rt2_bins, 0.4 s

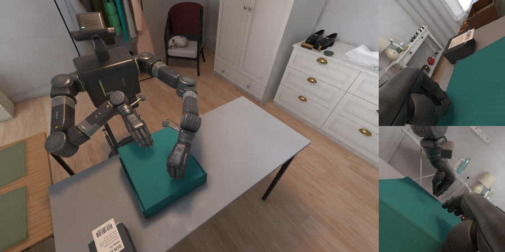R 503 -8 147, 42 3 -91, 90 6 42, 96, tips 14 -16 120, 21 105 124, 4 106 125, -13 106 122, -28 104 102. L 709 15 120, 15 -22 -96, -54 80 -27, 0, tips 14 -43 123, 22 -51 126, 4 -50 125, -13 -51 122, -28 -52 110. Base. Camera 1069 -138 782, -59 38 -71, 56 83 -1

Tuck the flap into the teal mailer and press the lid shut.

0 128 128 128 128 128 128 0 128 128 128 128 128 128 128 128 128 128 128 128 128 128 128 145 127 118 122 125 131 255 128 128 128 128 127 128 128 128 128 128 128 128 128 128 128 128 128 128
